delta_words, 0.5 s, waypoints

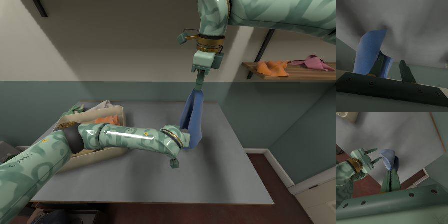R 109 186 361, -1 99 11, 43 -10 90, 2. L 42 412 326, 18 72 67, -97 0 25, 44. Base. Head 0 40. Camera 557, 0 64 77, 100 0 0

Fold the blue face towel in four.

R right 0 tipaway 0 close 2 L right 1 down 9 away 18 ccw 1 B500500500
